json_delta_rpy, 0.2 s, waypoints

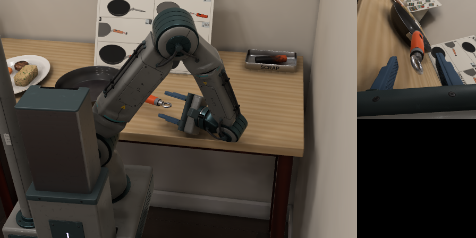R 267 -160 922, 46 89 -2, 50 -24 83, 58. Base. Camera -997 -391 1723, 82 13 -55, 13 -99 -3

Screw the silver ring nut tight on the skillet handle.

{"arm": {"position": {"x": -0.9, "y": -0.3, "z": 0.0}, "rotation": {"roll": -11.1, "pitch": -21.2, "yaw": 2.6}, "grip": 0.16}}
